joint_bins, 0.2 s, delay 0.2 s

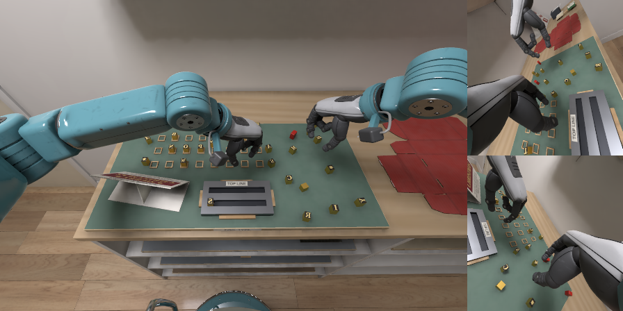R joints 114 62 -110 126 69 -52 44, 463 -200 174, 0 0 -100, 88 48 0, 19, tips 15 24 124, 15 70 125, 7 44 74. L joints 78 24 -77 111 58 -68 30, 444 -26 132, -1 0 -100, -57 82 0, 19, tips 15 -23 125, 16 -70 126, 6 -43 74. Torso joints 311. Base. Head 0 52. Camera 143 0 519, 62 0 -78, 0 -100 0

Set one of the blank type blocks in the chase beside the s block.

128 131 130 122 139 127 111 50 128 128 128 128 128 128 128 128 128 124 95 122 95 125 137 116 49 128 128 128 128 128 128 128 128 128 128 128 128 128 128 128
